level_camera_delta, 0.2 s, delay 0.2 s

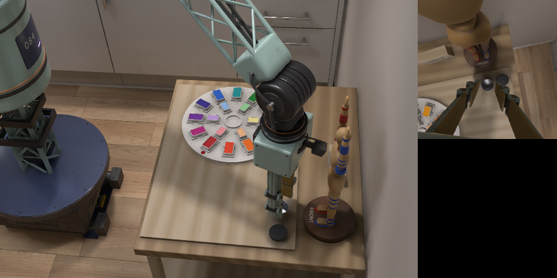R 96 1053 741, 0 100 0, -47 0 -88, 50. Camera 1129, -5 75 66, 100 6 0

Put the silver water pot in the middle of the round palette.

R500522500
